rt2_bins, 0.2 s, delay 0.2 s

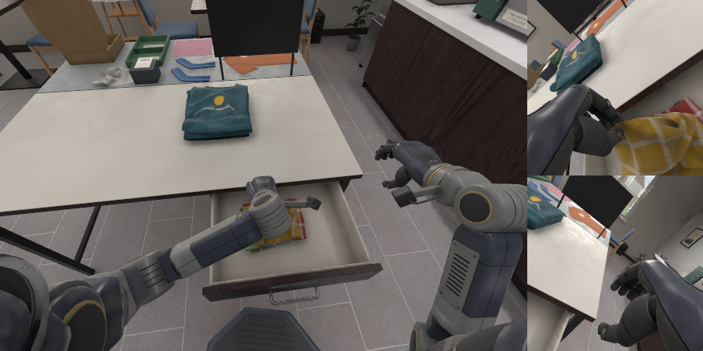R 469 -254 1021, 40 7 -91, 90 15 40, 52, tips 15 13 124, 21 80 126, 4 80 125, -13 81 122, -27 83 109. L 457 27 863, 17 4 -98, -96 -21 -18, 0, tips 16 -44 122, 21 -57 126, 5 -55 125, -12 -51 122, -28 -53 109. Base. Head 5 52. Camera 108 6 1430, 61 5 -79, 9 -100 0

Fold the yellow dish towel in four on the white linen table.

0 128 128 128 128 128 128 117 128 128 128 128 128 128 128 128 128 128 128 128 128 128 128 129 128 128 128 128 128 255 128 128 128 128 128 128 128 128 128 128 128 128 128 128 128 128 128 128 128 128
